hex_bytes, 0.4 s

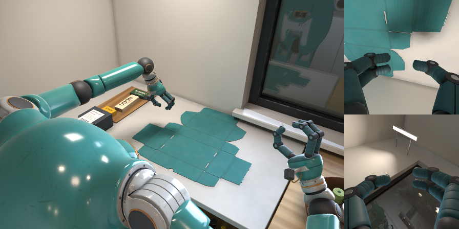R 308 440 606, -32 -69 65, 43 -72 -55, 37, tips 0 -28 130, 12 26 131, -12 26 131. L -32 730 1132, 33 94 9, -78 22 58, 37, tips 0 28 130, 12 -26 130, -12 -26 130. Base. Camera 847, 0 56 83, 100 -1 0

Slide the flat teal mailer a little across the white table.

43457B8A87D149F3E7B48800800800800800800800800800800800800800800800B47800800800800800800800800800800800800
